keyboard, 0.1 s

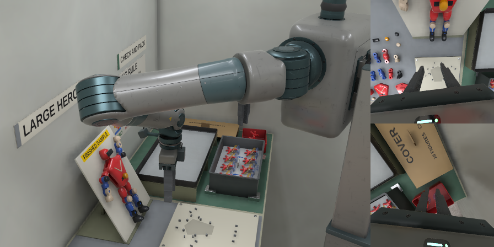R 283 807 1806, 0 100 -1, 77 0 64, 21. L -33 755 1136, 0 100 0, 12 0 99, 54. Base. Camera 907, 1 41 91, 100 -2 0

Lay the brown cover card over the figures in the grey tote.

R> a24 r1 w9 q6 x2
